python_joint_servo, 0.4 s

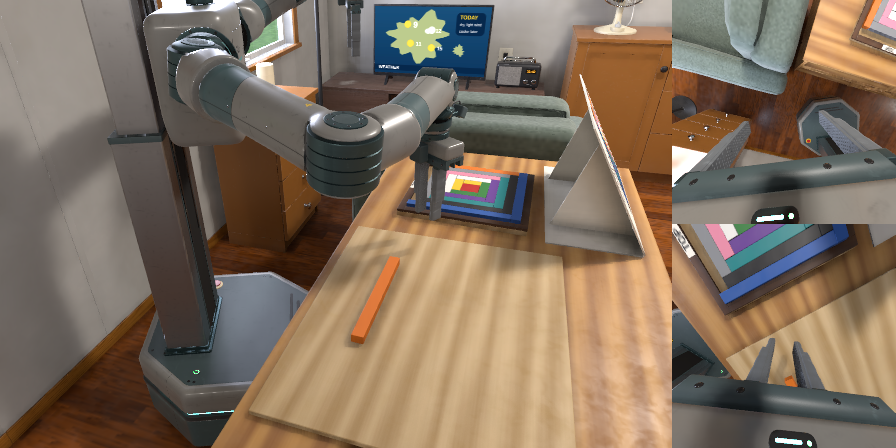R joints 81 58 -83 119 -95 91 31, 519 -311 86, 1 0 -100, 49 -87 1, 33. L joints 108 68 -79 125 112 -108 61, 433 360 293, 0 0 -100, 0 -100 0, 128. Torso joints 581. Base. Camera 276 -1203 595, 5 86 -51, 100 -7 -3
right.servo_j([1.407, 1.020, -1.447, 2.082, -1.665, 1.594, 0.541])
right.gripper.move(0.033)
left.servo_j([1.876, 1.183, -1.384, 2.185, 1.949, -1.877, 1.073])
left.gripper.move(0.128)
torso.move(0.581)
base.move(0.000, 0.000, 0.000)

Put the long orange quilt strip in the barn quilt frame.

right.servo_j([1.407, 1.312, -1.470, 2.201, -1.643, 1.543, 0.092])
left.servo_j([1.879, 1.181, -1.383, 2.183, 1.951, -1.881, 1.074])
torso.move(0.580)
